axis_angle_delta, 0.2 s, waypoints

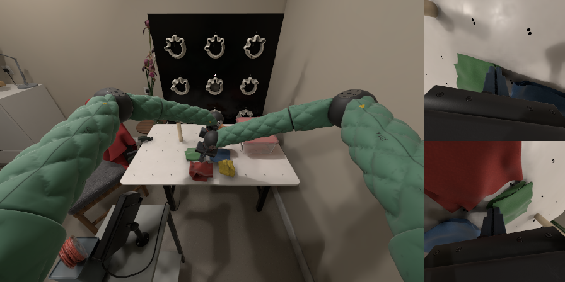R 821 84 25, 39 32 -86, 4 93 36, 2. L 916 82 22, -3 35 -94, -4 -94 -35, 2. Base. Head 2 36. Camera 154 3 636, 80 3 -60, 4 -100 0

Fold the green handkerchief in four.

right position: -0.2 -0.2 0.5; rotation: -0.95 0.28 0.12 0.4; gripper: 3.0
left position: 0.0 -0.3 0.5; rotation: -0.94 0.33 -0.10 0.4; gripper: 2.8
base: 0.0 0.0 0.0
head: -0.8 -0.9
